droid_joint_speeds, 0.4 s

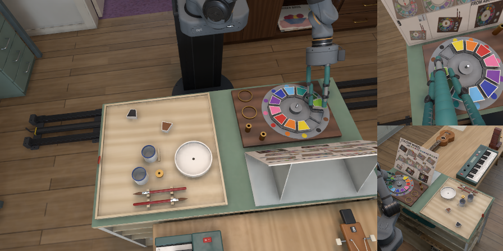R joints -18 -47 39 110 -90 45 92, 556 375 66, 68 0 -74, 37 -87 33, 44. Torso joints 688. Base. Camera 1062 -107 880, -50 -1 -87, 10 99 -7

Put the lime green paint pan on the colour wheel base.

[0.06, -0.07, 0.09, -0.01, -0.10, -0.03, 0.17, 0.57, 0.000, 0.000, 0.000, 0.000]
